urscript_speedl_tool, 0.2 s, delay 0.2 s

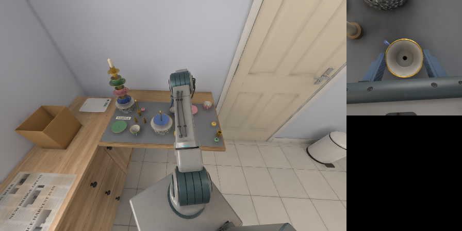R 8 678 684, -32 87 -37, -77 -1 64, 65. Base. Head -31 48. Camera 1553, 0 74 67, 100 0 0

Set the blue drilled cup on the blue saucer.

speedl(in_tool([0.081, 0.002, -0.128, 0.06, 0.01, -0.09]), a=5)
rq_move(123)
set_base([0.000, 0.000, 0.00])
set_head([0.00, 0.00])
